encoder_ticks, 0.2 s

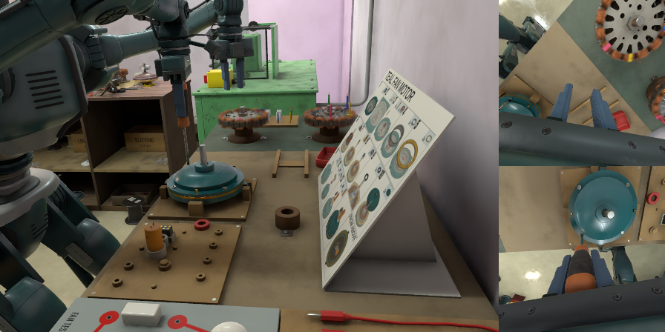R joints 115 -3 -96 93 -66 82 83, 332 106 186, 0 0 -100, 17 -98 1, 29. L joints 98 71 -80 108 98 -106 -16, 407 349 196, 0 0 -100, 82 58 0, 30. Torso joints 334. Base. Camera 616 -746 386, -15 92 -36, 99 14 -5
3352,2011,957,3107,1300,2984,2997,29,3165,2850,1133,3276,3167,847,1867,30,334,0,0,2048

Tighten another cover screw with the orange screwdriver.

3364,2017,977,3079,1319,3013,2966,0,3165,2850,1133,3276,3166,848,1867,30,334,0,0,2048
